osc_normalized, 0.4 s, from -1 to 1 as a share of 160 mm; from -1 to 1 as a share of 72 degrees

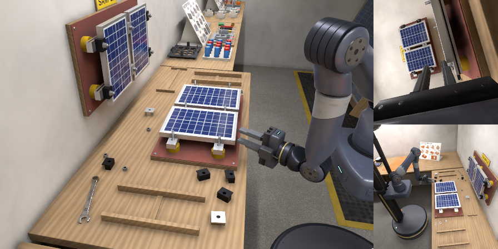R 469 60 99, 88 -47 2, 1 -1 -100, 27. Base. Camera 496 846 604, 16 -84 -52, -98 -19 1

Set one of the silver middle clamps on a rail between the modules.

[-0.015, 0.034, 0.009, 0.033, 0.018, 0.024, 0.09, 0.000, 0.000, 0.000]
